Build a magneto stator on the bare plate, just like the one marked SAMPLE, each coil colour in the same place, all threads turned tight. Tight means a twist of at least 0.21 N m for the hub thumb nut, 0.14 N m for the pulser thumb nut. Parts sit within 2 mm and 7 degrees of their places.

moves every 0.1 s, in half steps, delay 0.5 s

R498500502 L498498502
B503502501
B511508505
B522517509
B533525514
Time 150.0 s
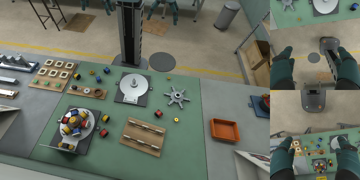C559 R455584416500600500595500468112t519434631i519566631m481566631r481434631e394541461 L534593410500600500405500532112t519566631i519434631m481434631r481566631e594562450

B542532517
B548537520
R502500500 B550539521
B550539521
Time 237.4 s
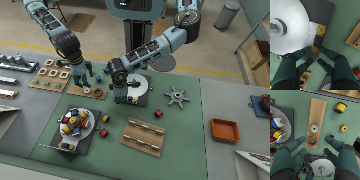C559 R440634347500600500501500600048t519468631i519532631m481532631r481468631e394567407 L484653332500600500507500400018t519517631i519482631m481489631r481513631e549576366

L503498505500516500500i500532481m500526482r500474483
L502498508500530500500
L502498508500528500500
hold
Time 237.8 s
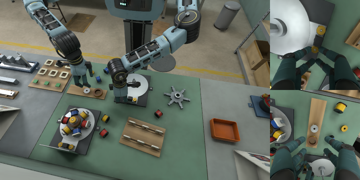C559 R440634347500600500501500600048t519468631i519532631m481532631r481468631e394567407 L484653332500600500507500400014t519515630i519485631m481495629r481507629e549576366

hold
hold
hold
L503498505500518500500
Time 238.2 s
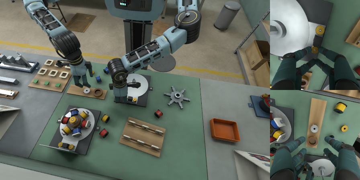C559 R440634347500600500501500600048t519468631i519532631m481532631r481468631e394567407 L484653332500600500498500400012t519514630i519485630m481497628r481506629e549576366

L504498507500532500500
L504498507500530500500
hold
hold
hold
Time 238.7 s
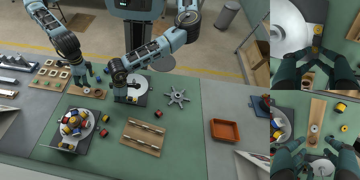C559 R440634347500600500501500600048t519468631i519532631m481532631r481468631e394567407 L484653332500600500493500400012t519514630i519485630m481497628r481506629e549576366

hold
hold
Lt500489496i500517493m500514493r500486493
Lt500499500i500501500m500501500r500501500
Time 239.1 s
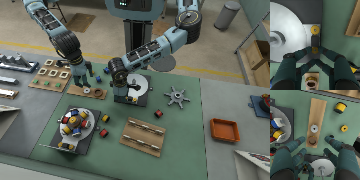C559 R440634347500600500501500600048t519468631i519532631m481532631r481468631e394567407 L484653333500600500479500402012t519514630i519486630m481497628r481506629e550576366

Lt500502500i500498500m500498500r500502500
Lt500504500i500496500m500496500r500504500
Lt500505500i500495500m500489501r500508501
Lt499506500i500494500m500488501r500509501
Lt499503500i500498500m500489501r500508501
